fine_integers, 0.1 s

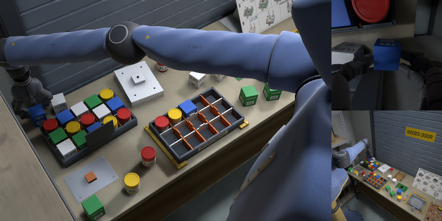R 1046 -67 74, 6 -3 -100, 51 86 0, 50, tips 0 -37 176, 15 36 178, -15 36 178. Base. Camera 125 452 1268, 32 -52 -79, -85 -52 0
104581,-6680,7376,8131,29664,-208,4970,0,-3663,17616,1517,3554,17793,-1517,3558,17770,0,0,0

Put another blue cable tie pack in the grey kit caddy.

104670,-6593,7861,8131,29667,-205,3470,0,-2696,17424,1517,2811,17680,-1517,2815,17657,1,3,3
